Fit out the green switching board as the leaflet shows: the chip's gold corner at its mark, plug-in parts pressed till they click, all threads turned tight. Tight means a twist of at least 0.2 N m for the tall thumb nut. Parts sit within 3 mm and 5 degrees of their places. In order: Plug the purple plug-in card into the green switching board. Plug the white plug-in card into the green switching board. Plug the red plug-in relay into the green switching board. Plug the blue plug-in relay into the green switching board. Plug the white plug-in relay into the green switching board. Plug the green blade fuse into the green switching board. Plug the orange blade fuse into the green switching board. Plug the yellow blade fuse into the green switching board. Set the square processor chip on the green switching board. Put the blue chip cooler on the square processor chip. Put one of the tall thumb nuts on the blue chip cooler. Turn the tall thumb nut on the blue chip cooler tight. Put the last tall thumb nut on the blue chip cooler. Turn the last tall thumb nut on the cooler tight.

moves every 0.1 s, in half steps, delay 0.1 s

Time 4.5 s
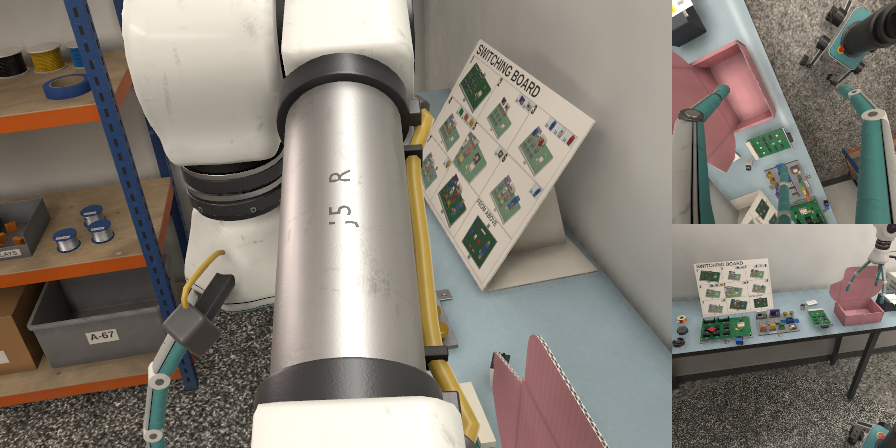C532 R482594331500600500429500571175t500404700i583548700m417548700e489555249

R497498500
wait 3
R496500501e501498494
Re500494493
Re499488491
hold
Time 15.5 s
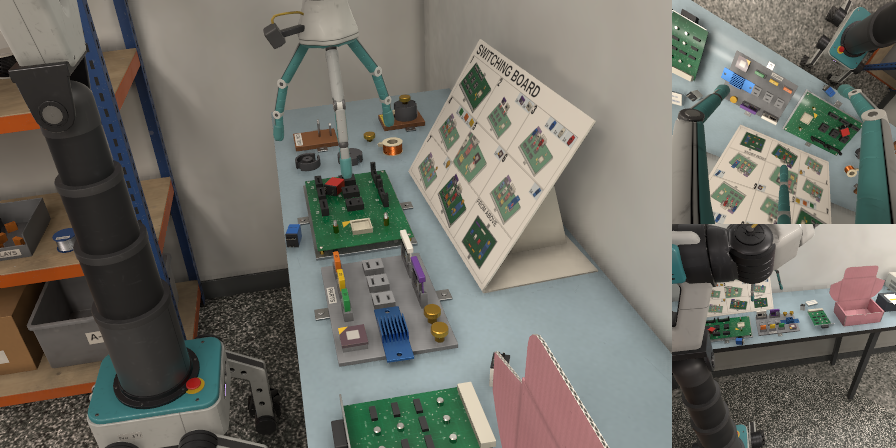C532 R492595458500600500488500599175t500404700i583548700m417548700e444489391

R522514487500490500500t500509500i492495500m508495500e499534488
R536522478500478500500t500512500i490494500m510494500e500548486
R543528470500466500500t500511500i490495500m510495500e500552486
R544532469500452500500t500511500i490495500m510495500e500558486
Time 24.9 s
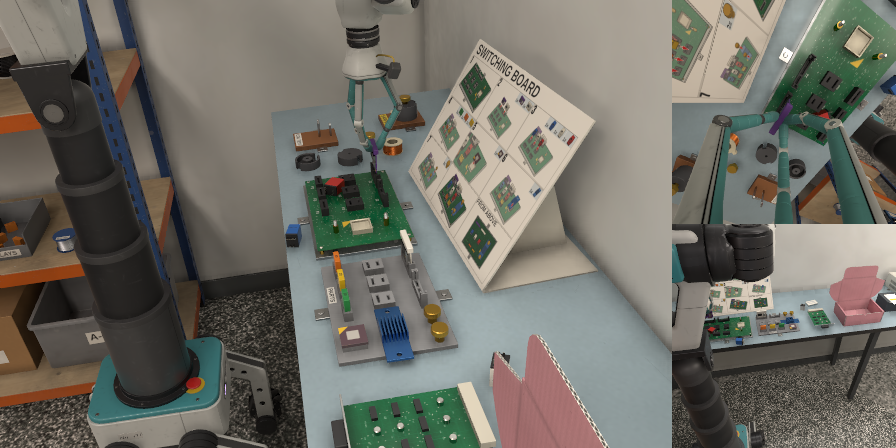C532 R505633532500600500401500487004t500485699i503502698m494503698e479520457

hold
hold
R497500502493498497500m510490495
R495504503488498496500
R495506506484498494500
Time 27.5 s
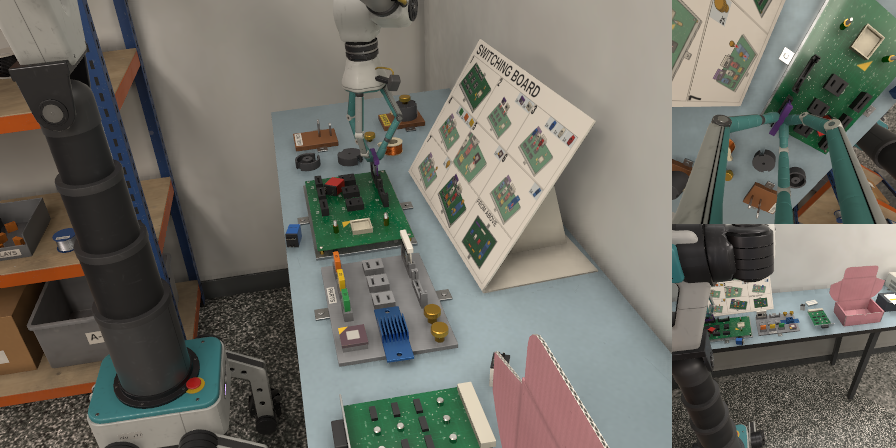C532 R505639532502600501401502485002t500486698i502502698m495502697e479523457

hold
R497516500m531475479
hold
Rt500537483i460476472m539478475
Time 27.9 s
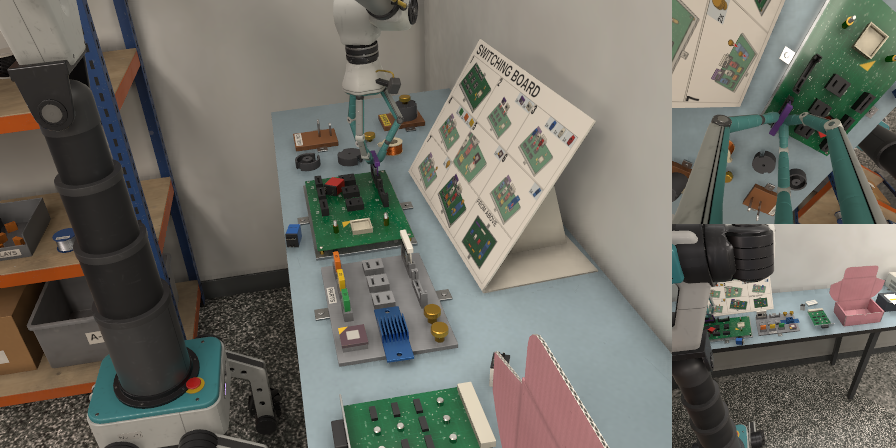C532 R505640532502600501401502485002t500486698i502502698m495502697e478524458

hold
hold
R496508498t500530487i466478478m532481481
R494500499t500526490i471480482m527483485
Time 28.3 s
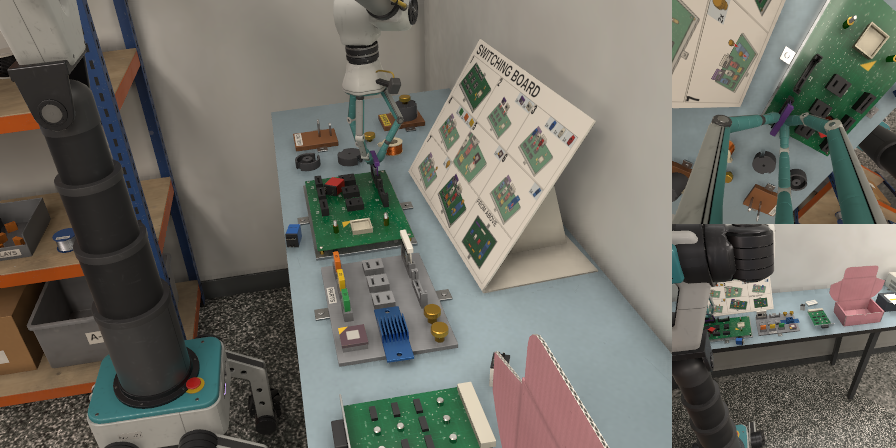C532 R505640532502600501401502485002t500487697i502504698m495503697e478524458

R496496501t500523492i474482485m524485488
R496494501t500521493i477484487m522487489
R496494501t500520493i478485488m520488490
Rt500519494i480486489m519489491
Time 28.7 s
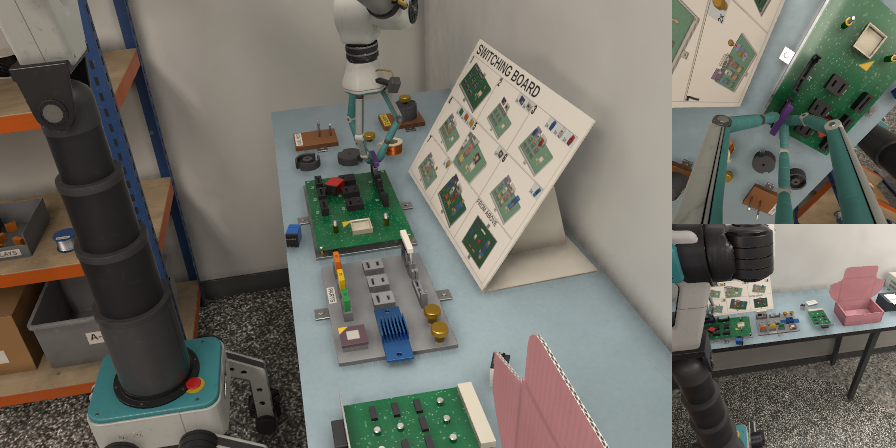C532 R505639532502600500401502485003t500486698i502503698m495503697e478524457

Rm518489492
Rt500518494i481487490m517490492
Ri482487490
Rm517490492
Rt500509497i491493495m509495496
R498498501t500500501i499500500m500499500
Rt500499500i501500500m499500500
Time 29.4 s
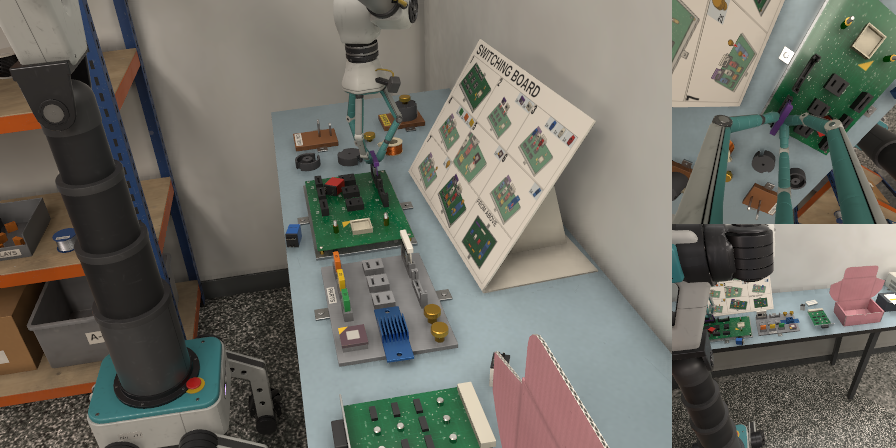C532 R505639532502600500401502485005t500486699i503504699m494504698e479523457

R498500501t500499500i501500500m499500500
R498492501t500499499i502500499m499501499
R497478502t500498500i502501500m498501500
R499462498t500491500i513506500m491505501
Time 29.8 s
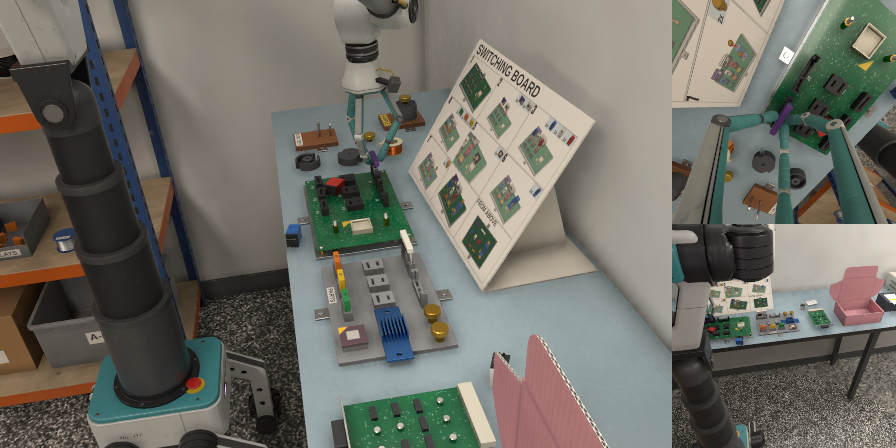C532 R505639532502600500401502485009t500483699i504505699m492505698e479524457

R498452494t500490501i515507501m489506502
R501454473t500495500
R505462448t500501500i505502500
R509474418t500503500m498501500
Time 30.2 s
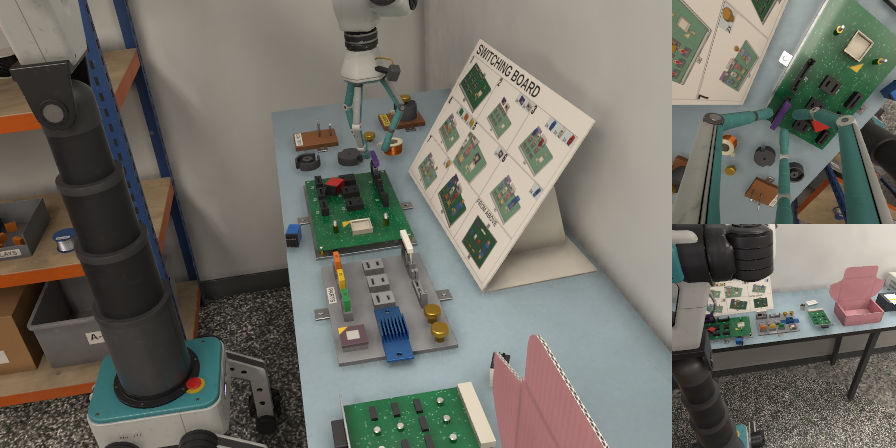C532 R505633530502600500401502485033t500474699i519512699m482511699e479519454

R513484393
R515490378500502503500
R517496371e475490393
R516498369e471490399
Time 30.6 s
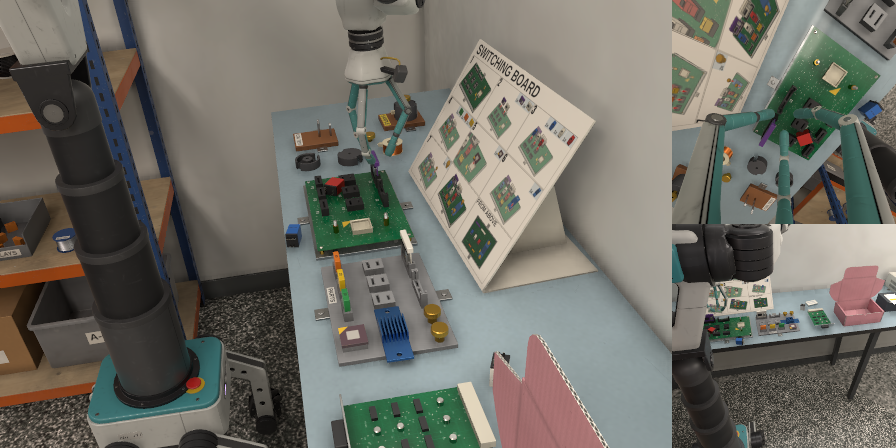C532 R507629514502600501401502485034t500477699i520512699m480512699e477516440

R516498369e467490404
R516496369
R517498367
R517500367
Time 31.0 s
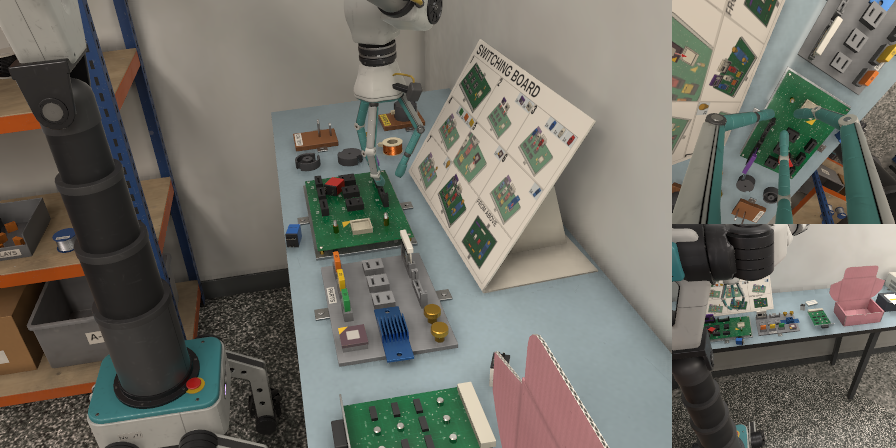C532 R510629493501600501401501486034t500477699i520512699m480512699e472514423

R516500369
R514502380498502501500
R511506397
R509514425
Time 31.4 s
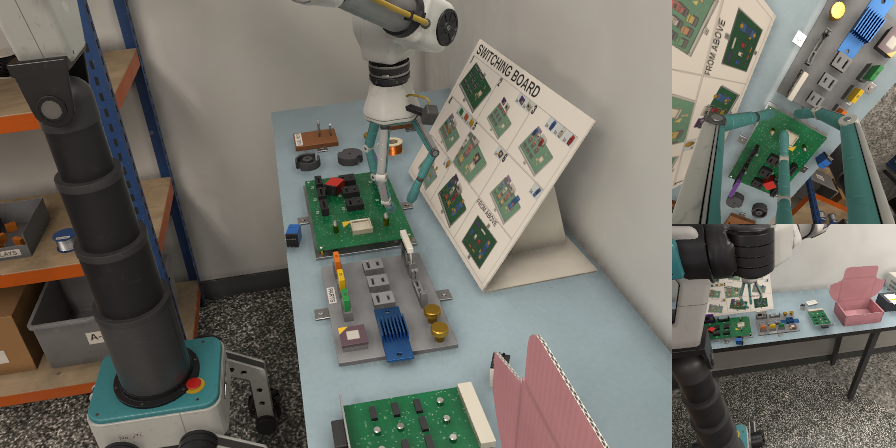C532 R513630471501600501401501486034t500477699i520512699m480512699e464514409

R505522455
R502524479
R500520493
R500512500
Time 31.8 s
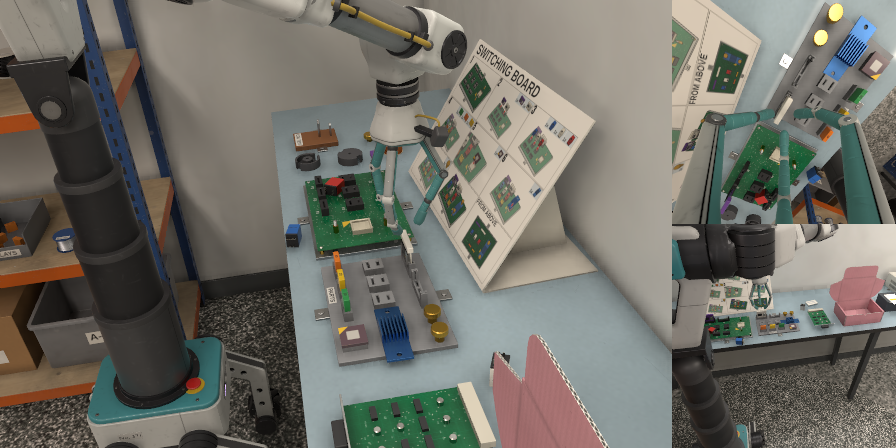C532 R514633460500600500401500487034t500477699i520512699m480512699e461516404

R497506502
hold
hold
hold
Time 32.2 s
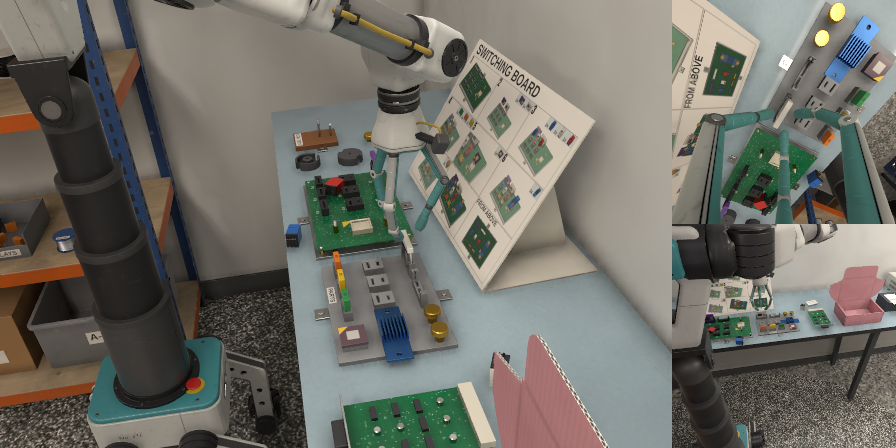C532 R515635460500600500401500487034t500477699i520512699m480512699e461517405

R497504502e497514495
R497510502
R496518501
R497520500
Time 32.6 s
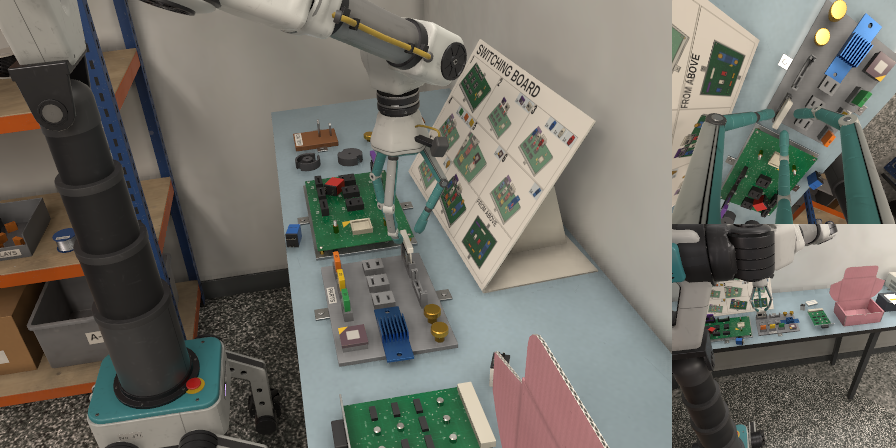C532 R514637460500600500401500487034t500477699i520512699m480512699e461518405

R498522501
R498520501t500502500i499499500m502499500
R498514501t500505500i497497500m504497500
R498508501
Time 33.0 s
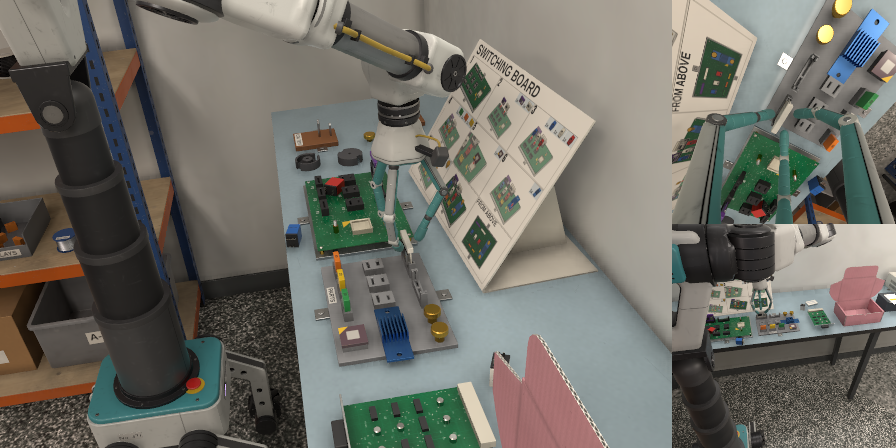C532 R514640460500600500401500487032t500478699i520512699m481511699e461521405

Rt500505500i496498500m504498500
Rt500505500i496498500m504498500
Rt500505500i496498500m504498500
Rt500505500i496498500m504498500
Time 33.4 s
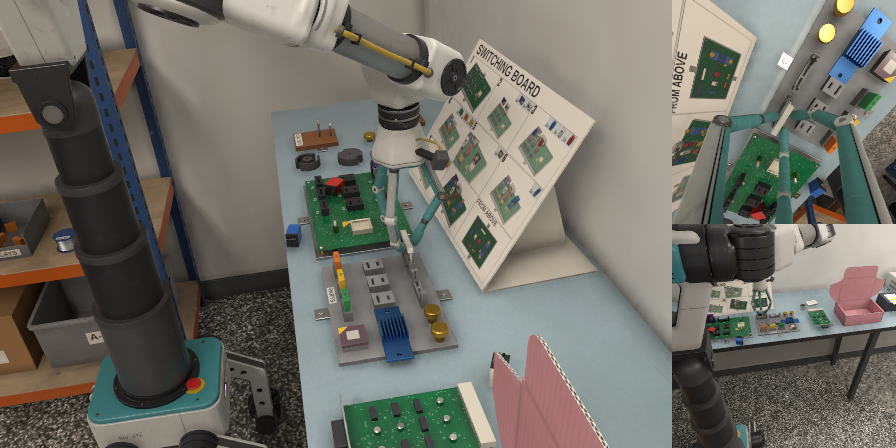C532 R514641460500600500401500487019t500485699i515508699m487508699e461521406

Rt500501500i496498500m504497500
Rt500499500m504497500
Ri496497500m500499500
Ri496497500
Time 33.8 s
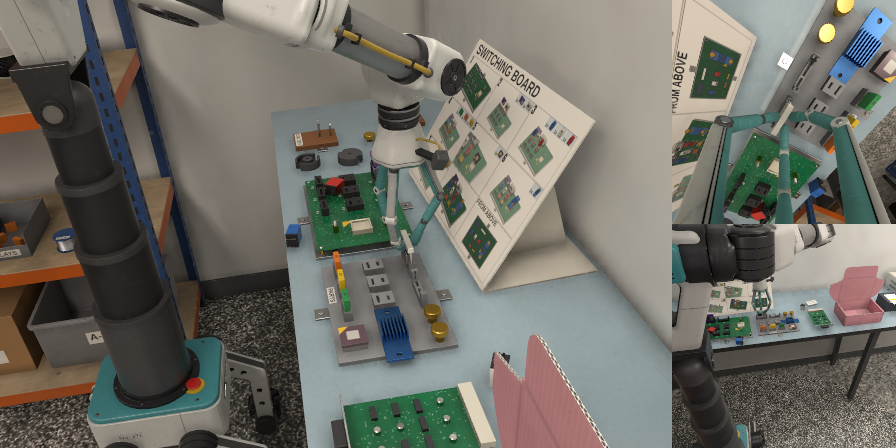C532 R514641460500600500401500487014t500485700i511507699m490506700e461521406

Ri496497500
Rt500505498i497498498m505497498
Rt500511496i490494495m513492495
R497498502t500517494i483489492m519489492
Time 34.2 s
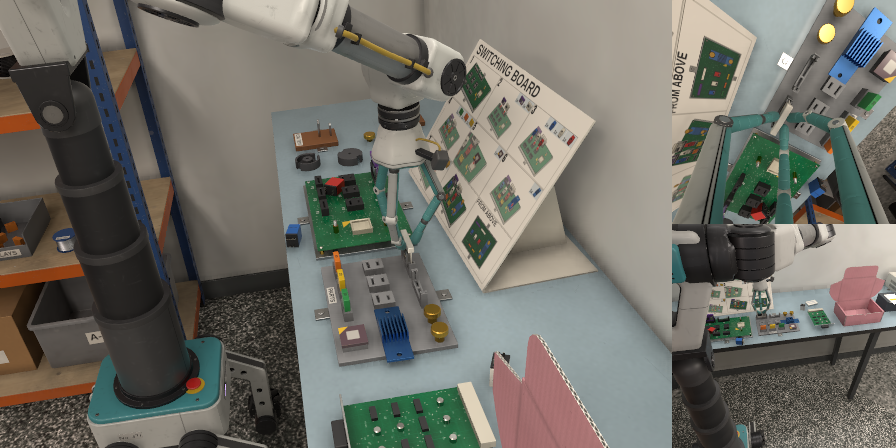C532 R514641460500600500401500487010t500486699i508506699m491506699e461521406

Rt500517494i483487492m517488492
Rt500517494i486488493m513488493
Ri487488493
R497498502t500516494i487487493
hold
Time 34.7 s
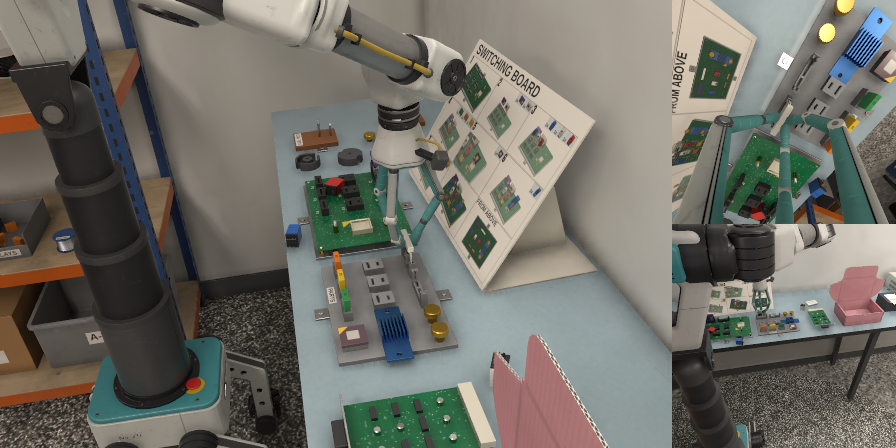C532 R514641460500600500401500487005t500487699i505505698m495505698e461521406

hold
R497482502i488486493m512487493
R497466502
R496448505
R495440513
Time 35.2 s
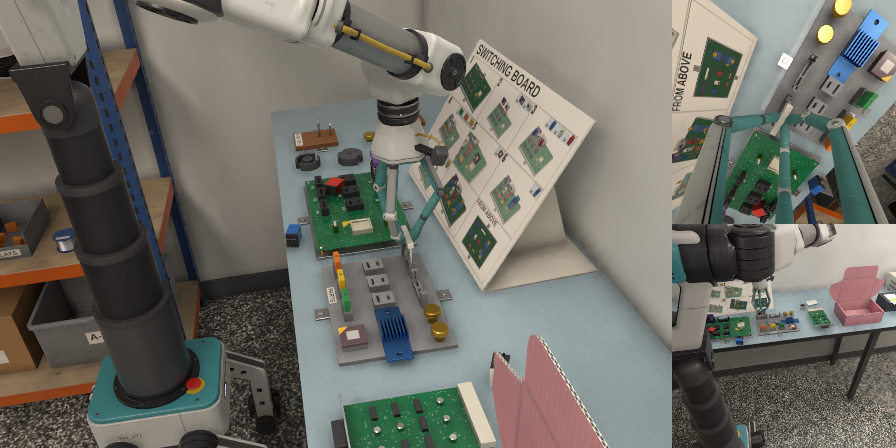C532 R514638460500600500401500487005t500487699i505504698m495504698e461519404

R493442539i489486493m511487494
R489452568i484490492m516490492
R485464601
R482478625e544492570
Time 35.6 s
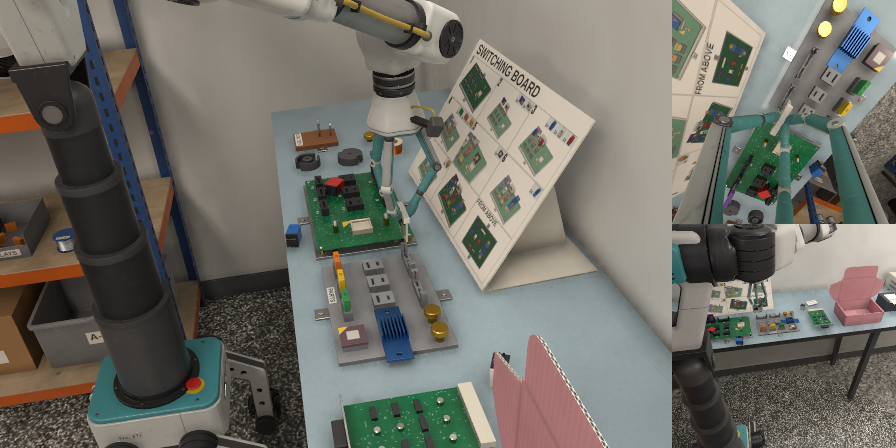C532 R513630469500600500401500487005t500487699i504505698m495505698e463516407

R478488637e548498583
R477494642e549502595
R477496642e544506594
R479496641e539512597
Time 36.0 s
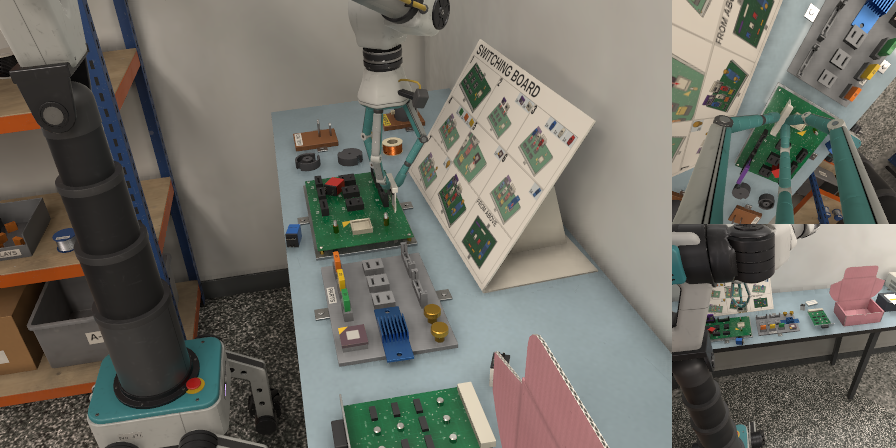C532 R510628489500600500401500487005t500487698i504505698m495505698e469515418

R479502627e532512592
R483506609
R487516575i485488492m516488492
R490522546
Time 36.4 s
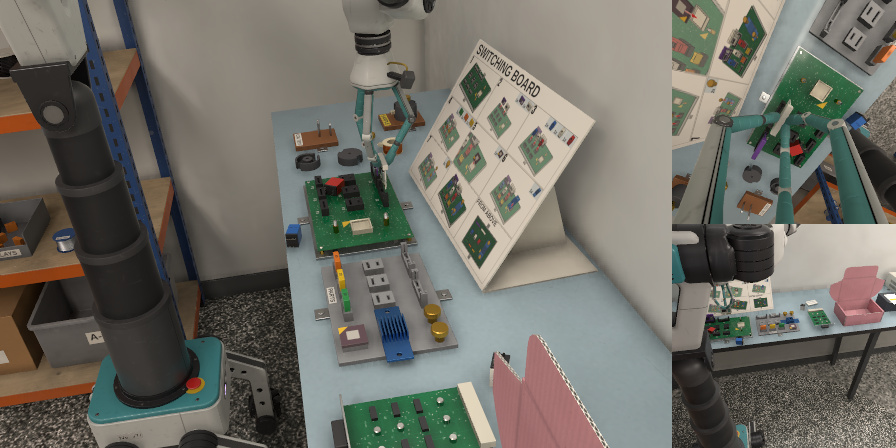C532 R508630510500600500401500487005t500487698i504505698m495505698e476517437

R495522521
R497518509
hold
R497504502
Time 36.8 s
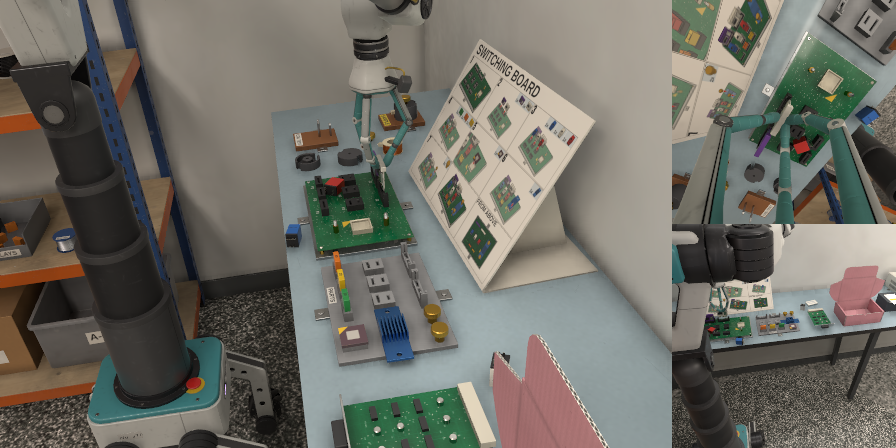C532 R507633513500600500401500487005t500487698i504505698m495505698e477519440

hold
hold
R498502504493500497500
R497504507488498496500
R497506509482498495500
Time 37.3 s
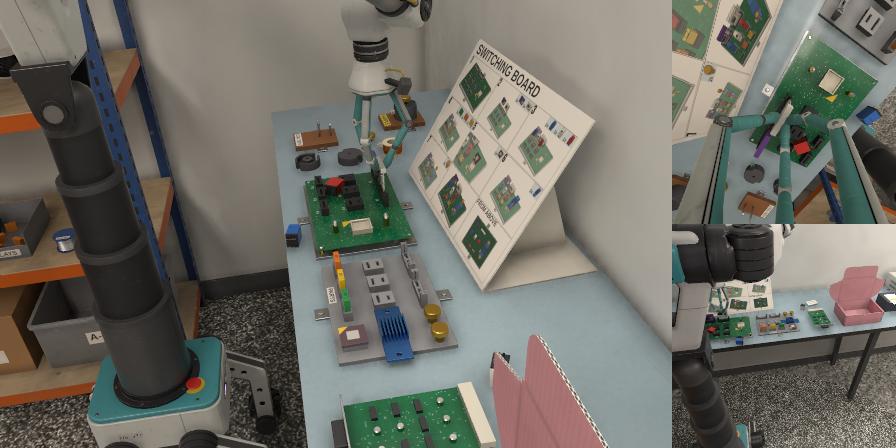C532 R507634513501600499401501487005t500487698i504505698m495505698e477520442

R499506508484498494500
R497506507488500496500
R498506504
R496504505
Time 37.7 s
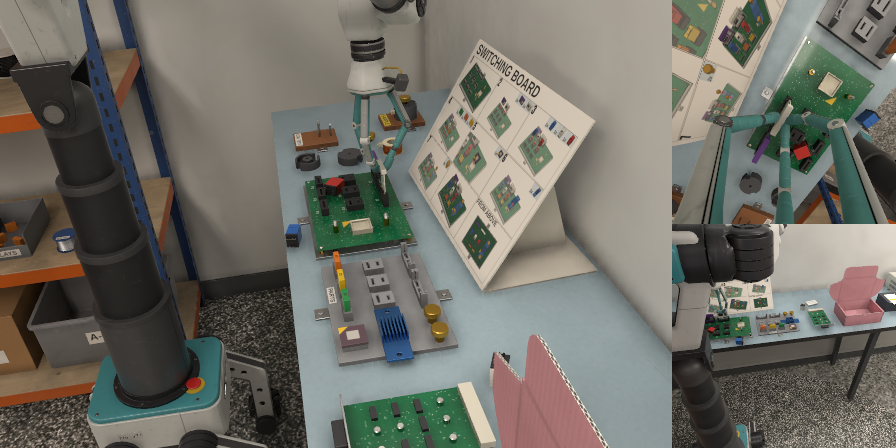C532 R507635513503600491401502486005t500487698i504505698m495505698e478519447

R496504505500500500500
R497504502506500501500
R499504498511500502500
R499504491517500503500
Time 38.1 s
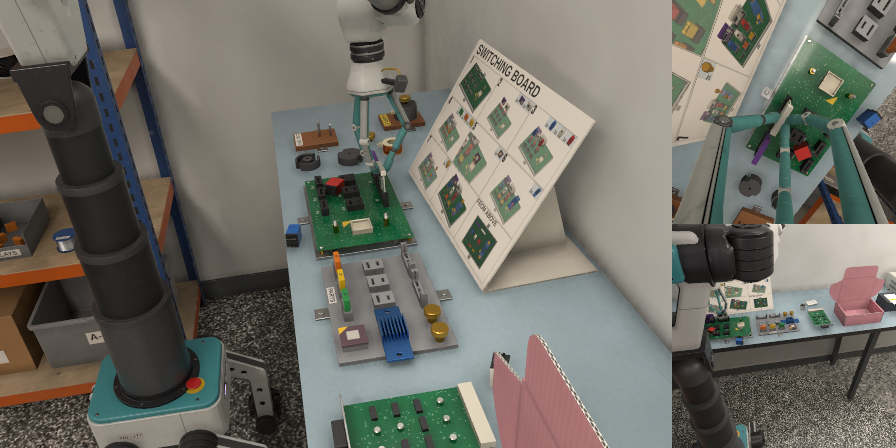C532 R507636514503599490401501486005t500487698i504505698m495505698e478520448

R499504488518500502500
R499502491
hold
hold
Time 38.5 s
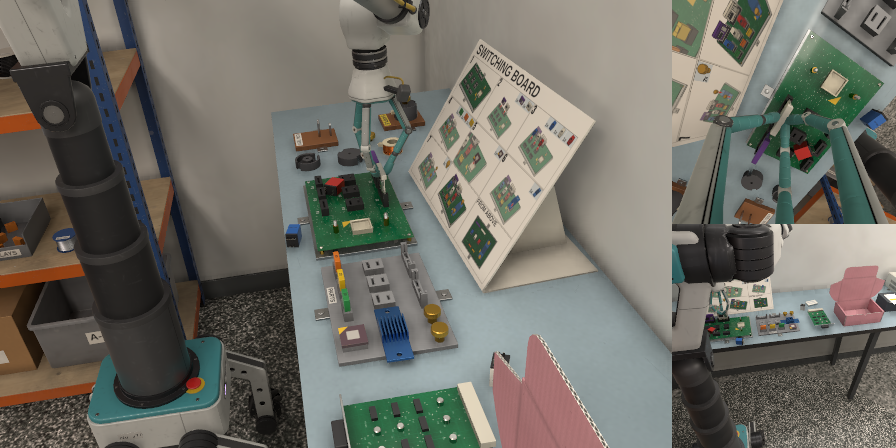C532 R507637513502600499401502486005t500487698i504505698m495505698e477522441

hold
R497502502t500520492i480486489m520486489
R498508501t500531486i467479479m534479479
R498512501t500536483i462475474m539475474
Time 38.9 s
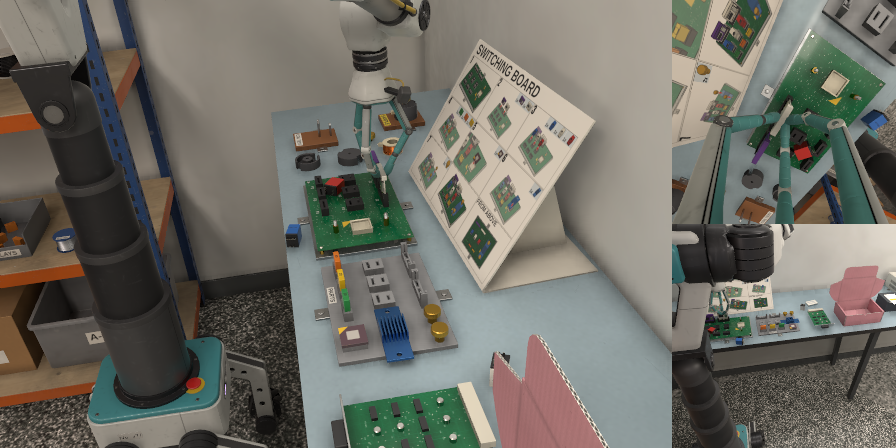C532 R507637513502600500401502486004t500487698i504505698m496505698e477522440

R498514501i462475474
R498516501i462474474m539474474
R497520500
R497522500
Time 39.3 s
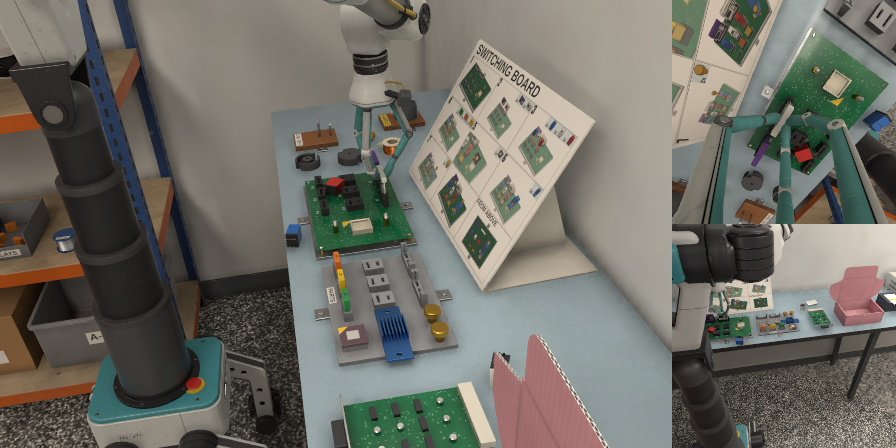C532 R508639513502600500401502486003t500489697i503505697m496505697e477523441

R497524500
hold
hold
hold
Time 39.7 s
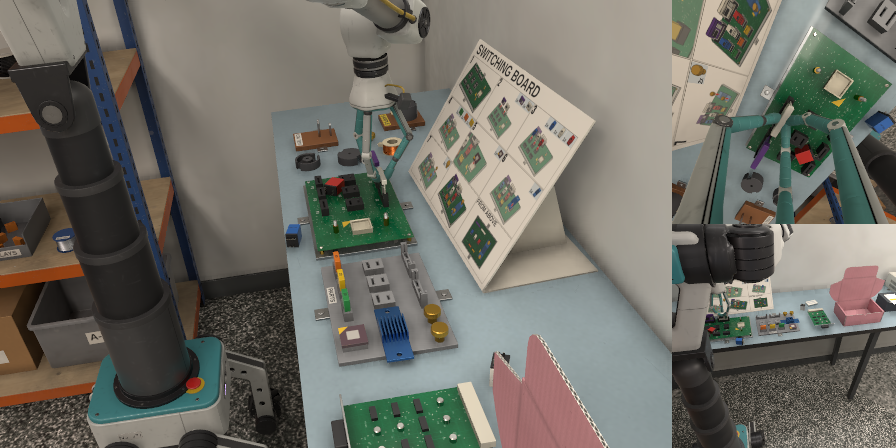C532 R508640513502600500401502486003t500489697i503505697m497505697e477524441

R497510500t500529487i468478480m532478480
R496502501t500525490i473481484m527481484
R496498501t500522492i476483487m524483487
R496494501t500520493i479484489m522484489
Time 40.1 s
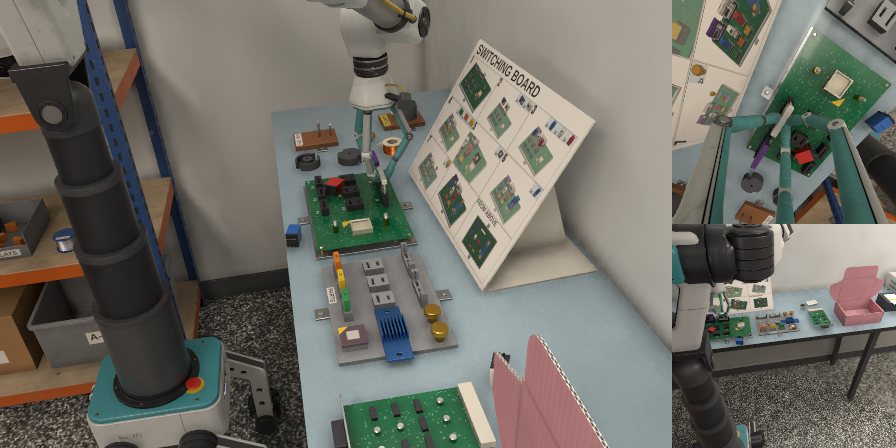C532 R508640513502600500401502486003t500488698i504505697m496505697e476524441

Rt500519494i480486490m520485490
Rt500518493i482486490m519486490
Rt500518494i483487491m518487491
Rt500517494m517488491
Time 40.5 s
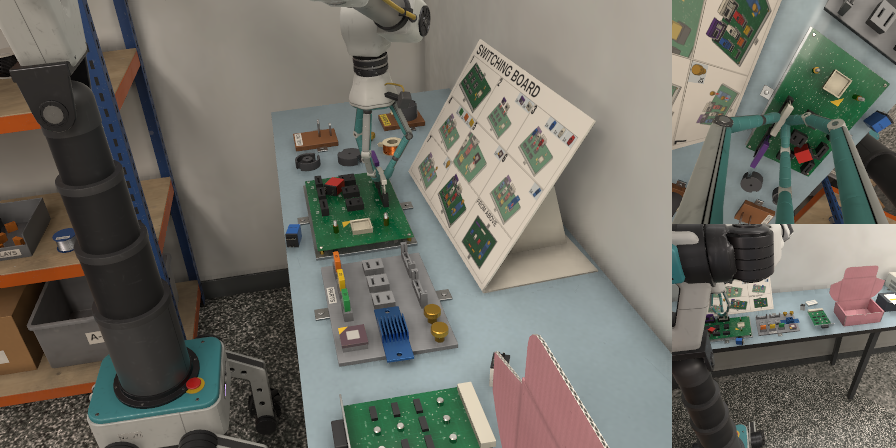C532 R507639513502600500401502486004t500488698i504505697m496505698e476524441

Ri484488492
Rm516488492
Ri485488492
R498496501
hold
Rt500516494
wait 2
Rt500508498i492494497m508494497
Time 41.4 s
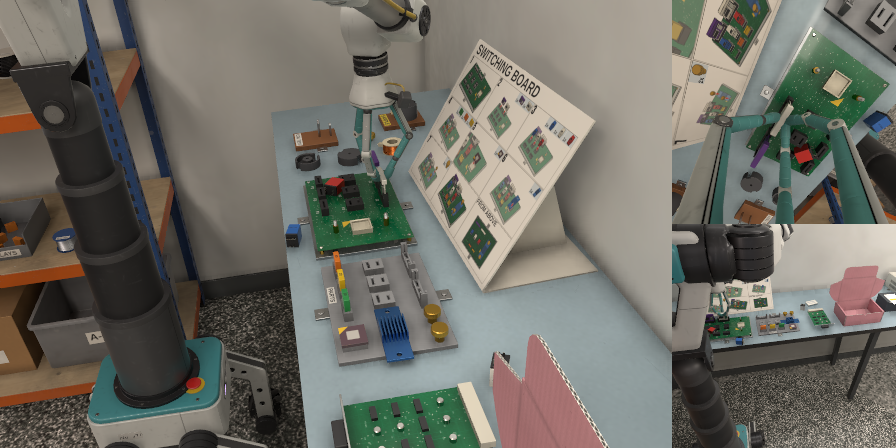C532 R508639513502600500401502486005t500487698i504505698m496505698e476523441

R497498502t500501500i500500501m500500501
Rt500499500i501500500m499500500
R497496502t500499499i501500499m499500499
R497484502t500498499i502500499m498500499
R497468502500498500500t500501500i499499500m501499500
R489460505500494500500t500496500i505503500m495503500
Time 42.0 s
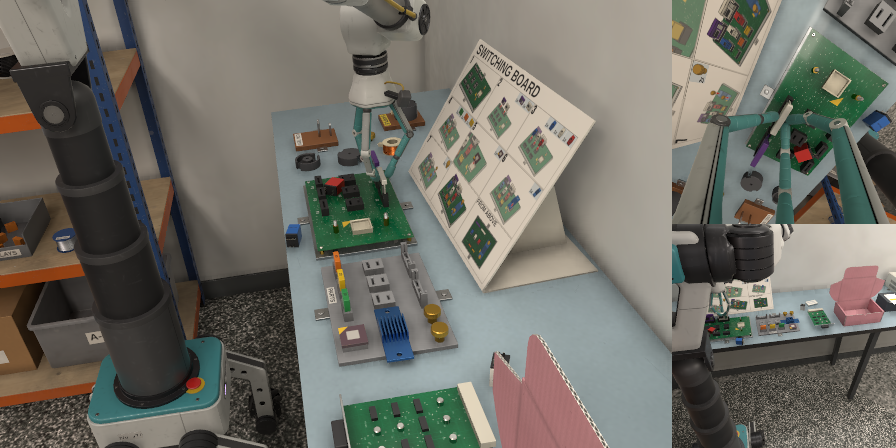C532 R507638513502600500401502486010t500484698i506506698m493506698e477523441

R476462512500486500500t500489501i513506501m487506501
R454472525500466500500i514506501m486506501
R434482534498444501500t500495501i510504501m490504501
R412496545498424501500e505490521
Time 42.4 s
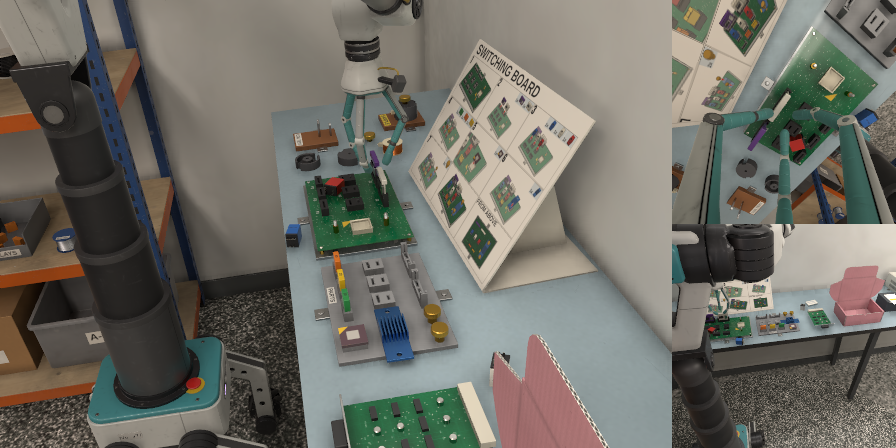C532 R503633515502600501403502475035t500474699i519512699m481512699e477520440

R403506550498412501500e507496534
R411520547498408501500i501500500m499500500
R430534536498412501500
R453540523500430503500
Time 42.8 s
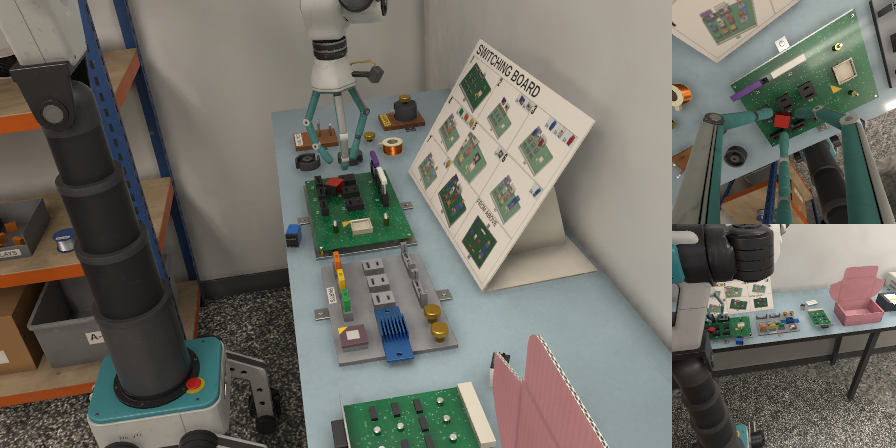C532 R489634522501600500426501432038t500474700i522513699m478513699e478518445

R475538513500448503500
R489530505501470502500
R496520501500486500500
R497512500
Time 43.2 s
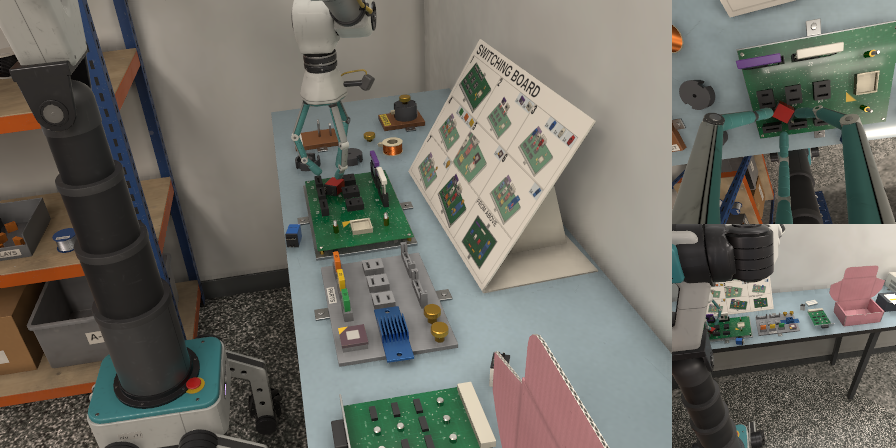C532 R485641525500600500449500414039t500474700i522513699m478513699e478522448

hold
hold
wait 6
R500504503500498500500
R500508503
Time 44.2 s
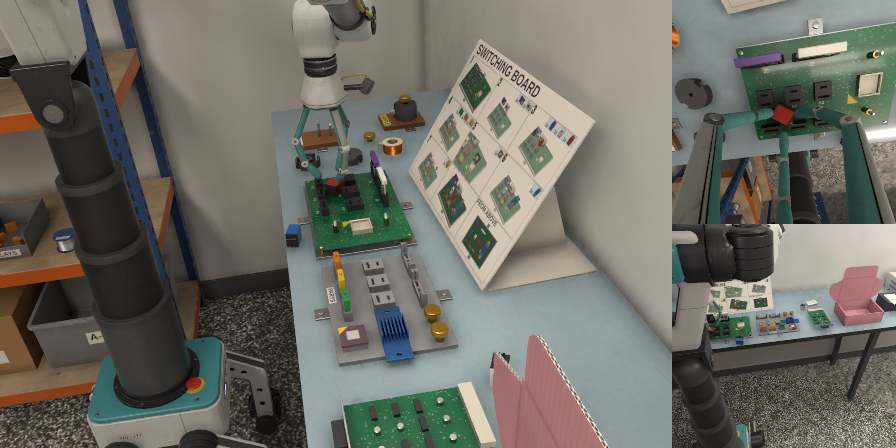C532 R485642524500600500449500414039t500474700i522513699m478513699e478524448

R498514501500496500500
R498518501
R498518501
R498518501t500503500i499499500m502499500
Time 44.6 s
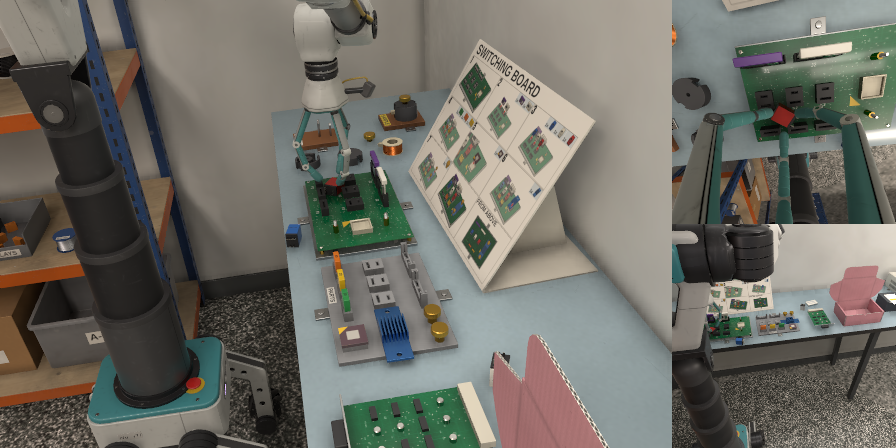C532 R485644524500600500451500413039t500474700i522513699m478513699e478526449

R498512501t500505500i497498500m504498500
R498508501t500505500m504498500
Rt500500499i497498500m504498500
Rt500499500i501500500m500500501
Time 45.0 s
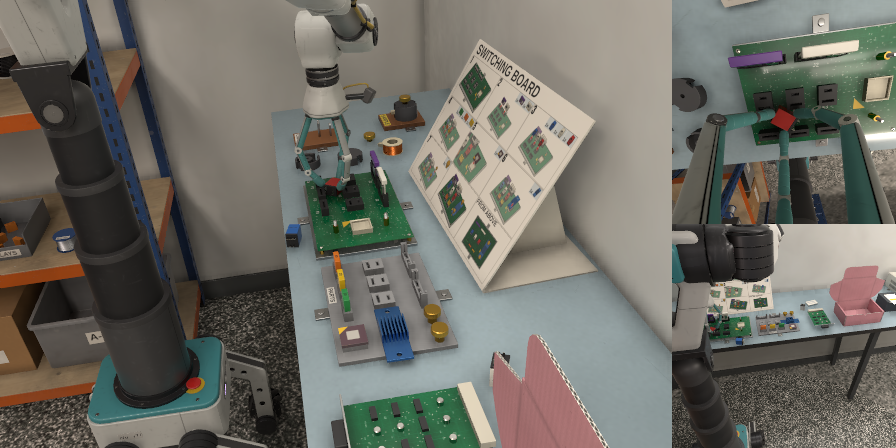C532 R485646524500600500451500413033t500478700i520512699m481511699e478527449

Rt500505499i495498499m504497499
Rt500510498i490495497m510494496
Rt500511497i488493496m512493495
Ri488493496
hold
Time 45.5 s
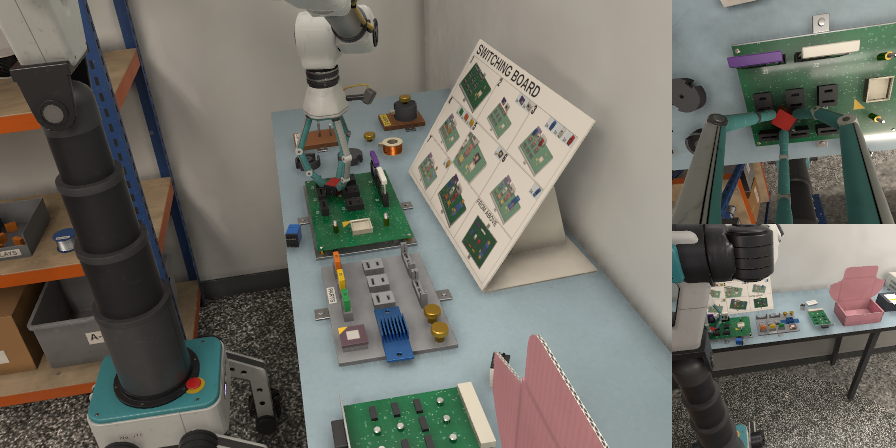C532 R485647524500600500451500413029t500479699i519511699m482510699e477527449

hold
R496484501500498500500m511495497
R496472501500496500500
R499462498500484500500
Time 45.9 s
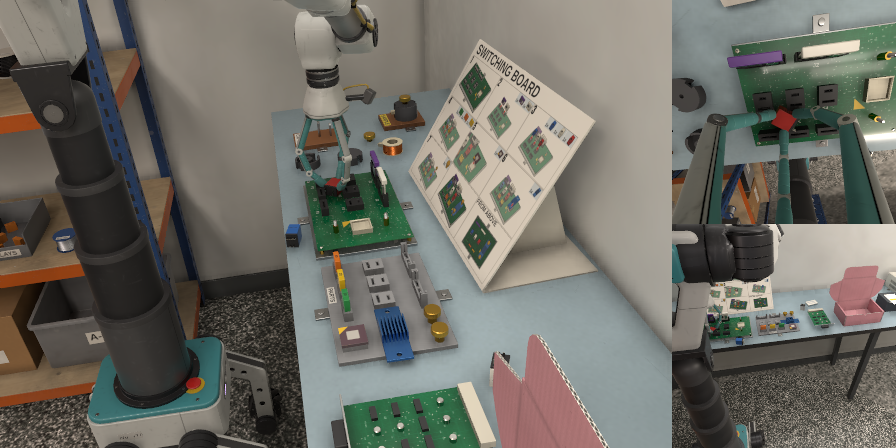C532 R485647524500600500451500413029t500480699i519510699m483510699e477527449

R503460491500472500500
R511464480500452500500
R518470470500434500500e498472470
R525478458500420500500e495480462
